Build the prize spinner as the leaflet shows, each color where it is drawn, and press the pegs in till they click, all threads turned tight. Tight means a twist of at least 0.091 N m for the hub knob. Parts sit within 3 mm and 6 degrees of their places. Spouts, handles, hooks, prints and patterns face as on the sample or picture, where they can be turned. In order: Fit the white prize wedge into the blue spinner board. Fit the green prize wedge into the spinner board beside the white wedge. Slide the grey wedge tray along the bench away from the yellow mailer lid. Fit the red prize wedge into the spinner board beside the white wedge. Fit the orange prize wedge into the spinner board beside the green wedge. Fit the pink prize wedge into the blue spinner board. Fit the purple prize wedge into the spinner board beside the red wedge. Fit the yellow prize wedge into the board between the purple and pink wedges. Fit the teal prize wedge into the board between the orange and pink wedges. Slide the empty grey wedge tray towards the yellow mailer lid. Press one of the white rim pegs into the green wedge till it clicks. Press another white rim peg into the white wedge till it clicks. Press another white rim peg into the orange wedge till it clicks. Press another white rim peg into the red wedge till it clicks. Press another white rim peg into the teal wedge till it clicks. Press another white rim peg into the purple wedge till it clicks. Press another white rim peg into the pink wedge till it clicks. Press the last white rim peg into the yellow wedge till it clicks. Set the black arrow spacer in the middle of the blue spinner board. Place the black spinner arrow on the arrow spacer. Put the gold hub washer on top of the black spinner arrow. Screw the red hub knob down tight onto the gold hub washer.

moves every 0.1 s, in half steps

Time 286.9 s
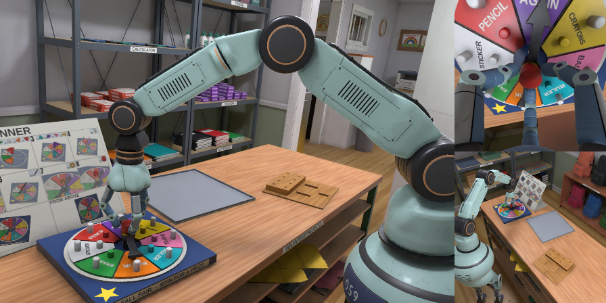C516 R453603447501600500600499507035t500474646i523513646m478513646e527497435

R500500500502416501500t500498501m498501501
R500500500500400500500
R500500500500394500500
R500500500500392500500
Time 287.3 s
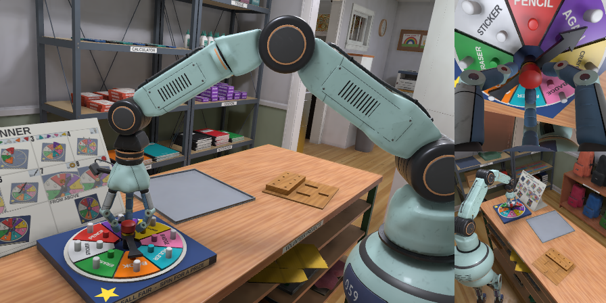C516 R453603447501600501568499573038t500472647i523513646m476514647e527497435

R500500500500394500500
R500500500500394500500
R500500500499394502500
R500500500500394500500
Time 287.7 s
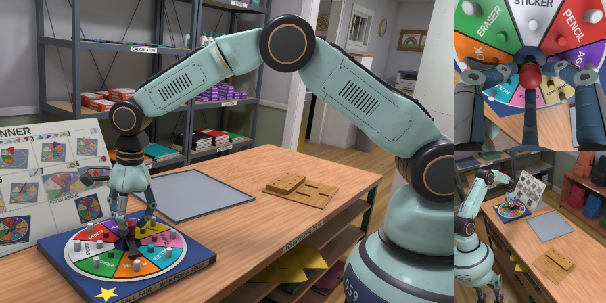C516 R453603447500600501495499600038t500472647i523513646m476514647e527497435

R500500500500392500500
R500500500500394500500
R500498500500392500500
R500498500500392500500
